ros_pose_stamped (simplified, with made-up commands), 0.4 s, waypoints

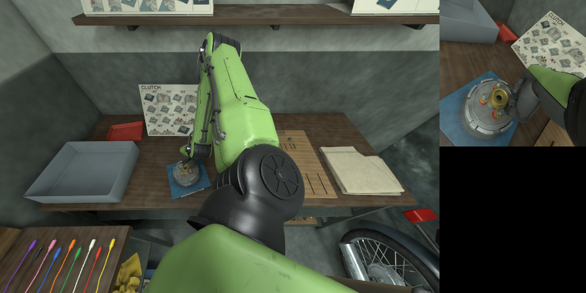R 368 -350 92, 1 6 -100, 87 -49 -2, 5, tips 17 33 106, 18 62 108, 7 43 73, -10 40 65. Base. Head -66 52. Camera 80 -69 698, 25 -56 -79, -91 -41 0
pose: {position: {x: 0.3680, y: -0.3499, z: 0.0922}, orientation: {x: -0.864, y: -0.502, z: -0.020, w: 0.023}}
gripper: {position: 0.0049}
thumb: {thumb_x: 0.0172, thumb_y: 0.0326, thumb_z: 0.1063}
index: {index_x: 0.0178, index_y: 0.0617, index_z: 0.1083}
middle: {middle_x: 0.0066, middle_y: 0.0432, middle_z: 0.0732}
ring: {ring_x: -0.0098, ring_y: 0.0401, ring_z: 0.0653}
base: {forward: 0.0000, left: 0.0000, turn_left: 0.000}
head: {pan: -1.153, tilt: 0.909}

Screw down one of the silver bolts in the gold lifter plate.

pose: {position: {x: 0.3682, y: -0.3494, z: 0.0930}, orientation: {x: -0.826, y: -0.564, z: 0.009, w: 0.014}}
gripper: {position: 0.0046}
thumb: {thumb_x: 0.0172, thumb_y: 0.0327, thumb_z: 0.1063}
index: {index_x: 0.0176, index_y: 0.0615, index_z: 0.1082}
middle: {middle_x: 0.0066, middle_y: 0.0432, middle_z: 0.0743}
ring: {ring_x: -0.0098, ring_y: 0.0404, ring_z: 0.0658}
base: {forward: 0.0000, left: 0.0001, turn_left: 0.000}
